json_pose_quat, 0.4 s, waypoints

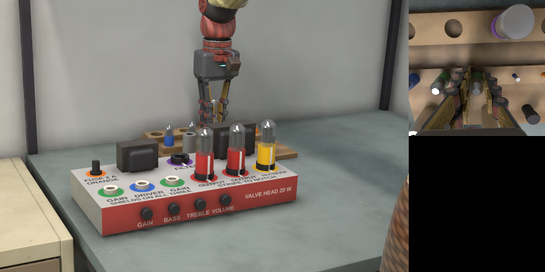R 844 6 50, -1 1 -100, 1 -100 -1, 19. Base. Camera -405 690 505, 84 -44 -32, -46 -89 3
{"arm": {"position": [0.844, 0.006, 0.050], "rotation": [0.003, -1.000, -0.003, 0.004], "gripper": 0.019}, "base": [0.000, 0.000, 0.000]}

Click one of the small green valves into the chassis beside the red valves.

{"arm": {"position": [0.840, 0.010, 0.089], "gripper": 0.010}}
